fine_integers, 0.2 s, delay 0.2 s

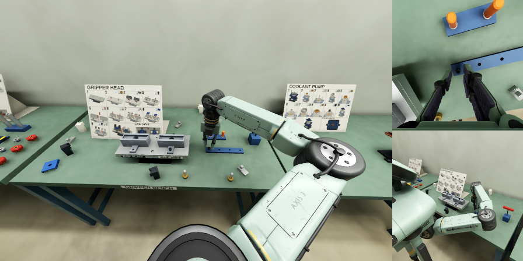R 700 -52 52, 0 0 -100, -26 -97 0, 25. Base. Head 1 41. Camera 240 2 539, 76 2 -65, 2 -100 0
70005,-5212,5205,-31110,4121,-14,2541,0,0,0,249,7137

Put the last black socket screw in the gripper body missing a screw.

69973,-5255,3604,-31109,4128,-7,2540,16,23,0,258,7136
